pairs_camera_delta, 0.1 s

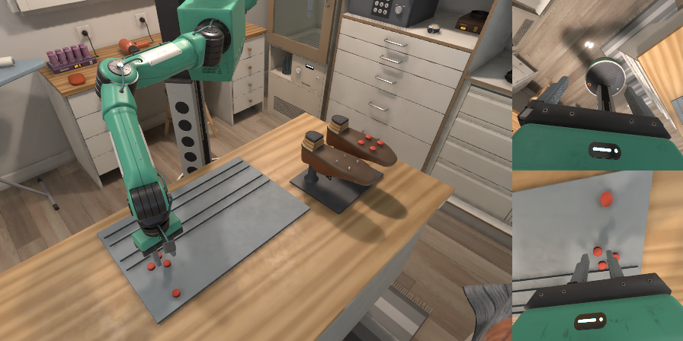R -241 227 882, 0 76 65, -72 45 -53, 34. L 233 -698 1457, 0 76 66, -12 65 -75, 110. Base. Camera 797, 0 -76 -65

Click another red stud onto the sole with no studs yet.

R: position x=+0 y=+2 z=+2 | L: position x=+0 y=+0 z=+0 rotation rx=+0.0 ry=+0.0 rz=+0.0 | base forward=+0 left=+0 turn_left=+0.0
